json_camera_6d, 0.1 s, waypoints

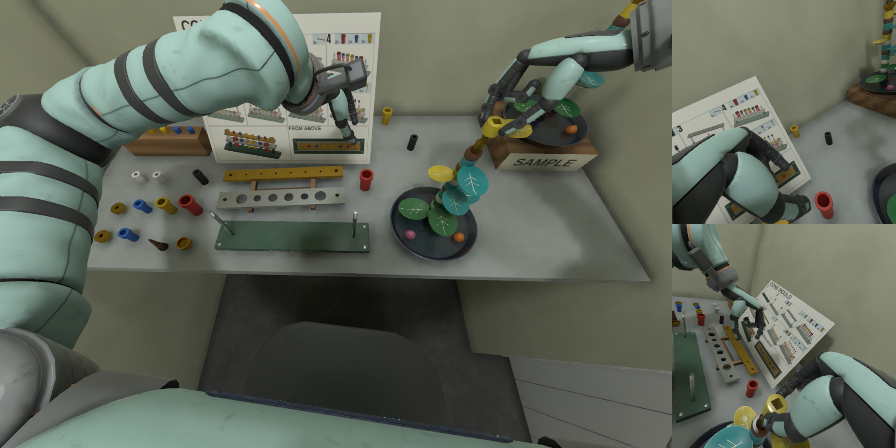R 216 -138 300, -32 62 72, -53 -75 40, 10, tips 12 24 104, 13 54 105, 6 38 53. L 28 -162 378, 44 45 77, -11 88 -45, 21, tips 13 -16 105, 13 -63 105, 5 -36 62. Base. Camera 466, -3 -46 -89
{"right": {"position": [0.216, -0.138, 0.300], "rotation": [-0.783, 0.250, -0.570, -0.531, -0.745, 0.403], "gripper": 0.010, "thumb": [0.012, 0.024, 0.104], "index": [0.013, 0.054, 0.105], "middle": [0.006, 0.038, 0.053]}, "left": {"position": [0.028, -0.162, 0.378], "rotation": [0.890, -0.119, -0.441, -0.107, 0.884, -0.454], "gripper": 0.021, "thumb": [0.013, -0.016, 0.105], "index": [0.013, -0.063, 0.105], "middle": [0.005, -0.036, 0.062]}, "base": [0.000, 0.000, 0.000]}

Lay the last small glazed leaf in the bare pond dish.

{"right": {"position": [0.212, -0.135, 0.304], "rotation": [-0.780, 0.251, -0.573, -0.535, -0.742, 0.403], "gripper": 0.000, "thumb": [0.013, 0.034, 0.102], "index": [0.014, 0.045, 0.102], "middle": [0.006, 0.038, 0.053]}, "left": {"position": [0.028, -0.162, 0.378], "rotation": [0.890, -0.118, -0.441, -0.108, 0.885, -0.454], "gripper": 0.022, "thumb": [0.013, -0.016, 0.105], "index": [0.013, -0.062, 0.105], "middle": [0.005, -0.037, 0.063]}, "base": [0.001, -0.001, 0.000]}
